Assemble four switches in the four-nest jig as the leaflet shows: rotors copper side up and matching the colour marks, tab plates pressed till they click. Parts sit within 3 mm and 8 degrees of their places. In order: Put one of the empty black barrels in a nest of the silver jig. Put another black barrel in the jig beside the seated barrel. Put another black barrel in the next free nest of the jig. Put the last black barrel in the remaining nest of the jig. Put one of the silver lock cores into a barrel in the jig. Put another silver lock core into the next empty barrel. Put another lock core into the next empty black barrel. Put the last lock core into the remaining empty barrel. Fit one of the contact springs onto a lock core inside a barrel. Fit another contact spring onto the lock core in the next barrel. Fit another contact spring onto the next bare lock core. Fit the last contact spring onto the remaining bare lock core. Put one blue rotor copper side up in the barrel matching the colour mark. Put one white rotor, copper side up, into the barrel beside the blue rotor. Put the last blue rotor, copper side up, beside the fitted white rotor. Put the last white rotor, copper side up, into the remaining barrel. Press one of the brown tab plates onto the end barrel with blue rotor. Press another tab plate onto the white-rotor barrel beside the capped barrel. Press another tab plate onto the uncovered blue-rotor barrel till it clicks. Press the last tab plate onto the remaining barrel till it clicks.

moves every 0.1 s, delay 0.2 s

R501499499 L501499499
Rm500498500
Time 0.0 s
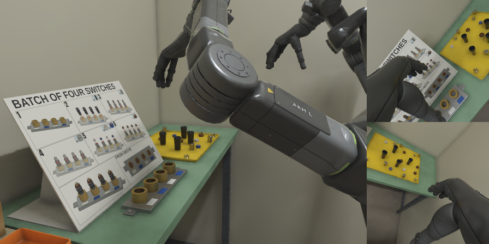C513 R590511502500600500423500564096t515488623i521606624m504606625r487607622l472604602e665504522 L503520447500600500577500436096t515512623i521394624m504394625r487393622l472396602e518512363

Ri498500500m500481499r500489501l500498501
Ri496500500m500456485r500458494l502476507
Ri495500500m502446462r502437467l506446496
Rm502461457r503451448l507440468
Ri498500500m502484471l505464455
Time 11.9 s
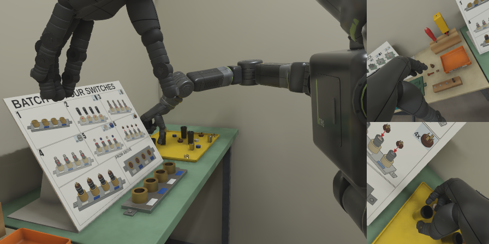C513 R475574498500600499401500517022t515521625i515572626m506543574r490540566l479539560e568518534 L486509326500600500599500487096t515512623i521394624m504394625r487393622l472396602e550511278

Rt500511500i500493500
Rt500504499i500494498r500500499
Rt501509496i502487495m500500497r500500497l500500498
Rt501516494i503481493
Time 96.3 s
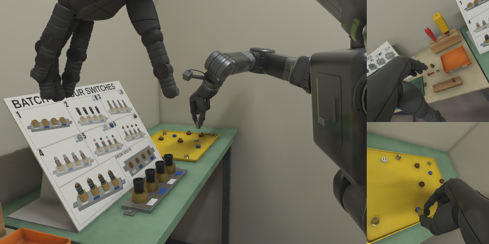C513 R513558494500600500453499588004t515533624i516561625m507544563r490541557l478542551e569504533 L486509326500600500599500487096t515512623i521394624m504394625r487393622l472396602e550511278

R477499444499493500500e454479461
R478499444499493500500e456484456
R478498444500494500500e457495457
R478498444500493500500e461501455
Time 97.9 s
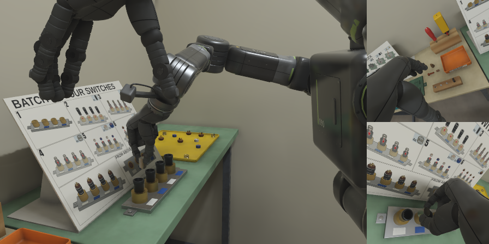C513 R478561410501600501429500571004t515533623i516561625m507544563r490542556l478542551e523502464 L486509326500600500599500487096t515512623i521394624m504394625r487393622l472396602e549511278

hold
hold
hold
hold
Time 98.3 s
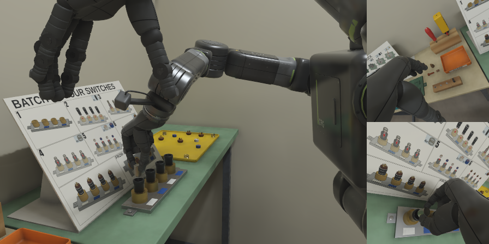C513 R477562408500600500429500570004t515533623i516561625m507544563r490542556l478542551e523504464 L486509326500600500599500487096t515512623i521394624m504394625r487393622l472396602e549511278

hold
hold
R502499502
hold
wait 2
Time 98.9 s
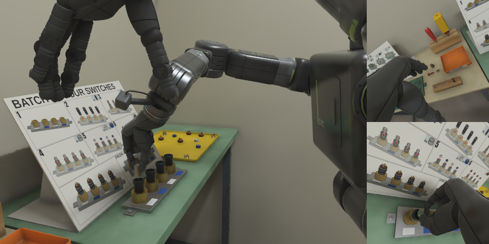C513 R477563408500600500429500570004t515533623i516561625m507544563r490542556l478542551e523504464 L486509326500600500599500487096t515512623i521394624m504394625r487393622l472396602e549511278

hold
R501501501
R501503501
R501505501
R501505501
R501504500
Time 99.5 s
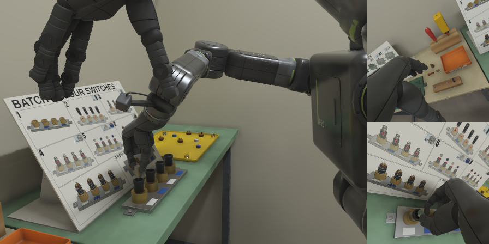C513 R477564408500600500429500570004t515533623i516561625m507544563r490542556l478542551e523504464 L486509326500600500599500487096t515512623i521394624m504394625r487393622l472396602e549511278

R501504500
R501504501
R501504501
R501504501
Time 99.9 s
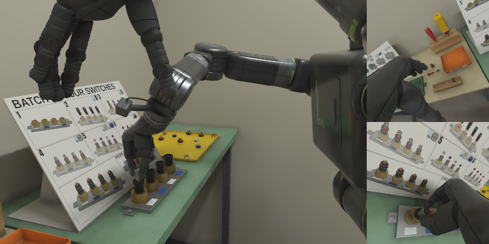C513 R477566408500600500429500570004t515533623i516561625m507544563r490542556l478542551e522506464 L486509326500600500599500487096t515512623i521394624m504394625r487393622l472396602e549511278

R501504501e499508500
Re499508500
Rt500512497r500501500
hold
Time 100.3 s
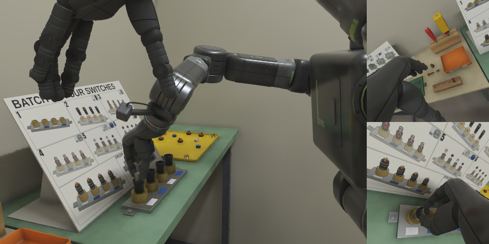C513 R477568408500600500429500570004t515533623i516561625m507544563r490542556l478542551e522508464 L486509326500600500599500487096t515512623i521394624m504394625r487393622l472396602e550511278

hold
hold
Rt501506498i501494498
Rt501500500i500499500
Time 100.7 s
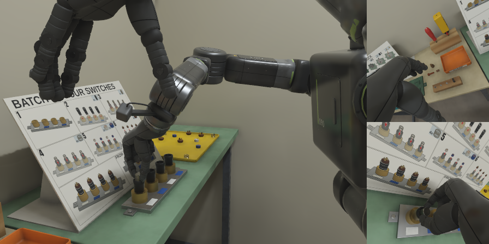C513 R477568408500600500429500570005t514533624i516561625m507544563r490543556l478542551e522508464 L486509326500600500599500487096t515512623i521394624m504394625r487393622l472396602e550511278

Rt500499500i500501500
Rt500499500i500502500
Rt500498500i500502500
Rt500497500i500502500
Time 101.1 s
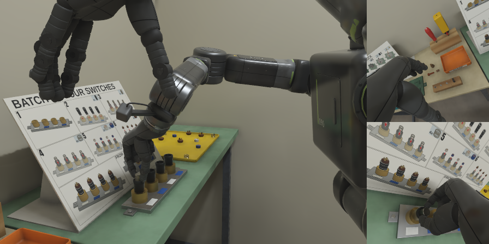C513 R477568408500600500429500570008t515531624i516563625m507544563r490543556l478542551e522508464 L486509326500600500599500487096t515512623i521394624m504394625r487393622l472396602e550511278

Rt500494500i500504500m500500503r500498503l500498502
Ri499505500m500500506r500497504l501497503
Rm499500506r500498506l501498505
Rm499500506
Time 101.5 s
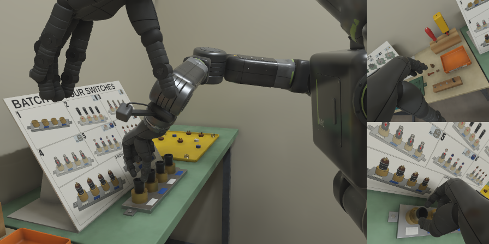C513 R477568408500600500429500570015t515526624i515567625m507544566r490541559l478540553e522508464 L486509326500600500599500487096t515512623i521394624m504394625r487393622l472396602e550511278

R501495501m500500502r500499503l500500503
R501486501m500500502r500500502
R501479501m500500503r500500502l500500502
R501477500r500500502
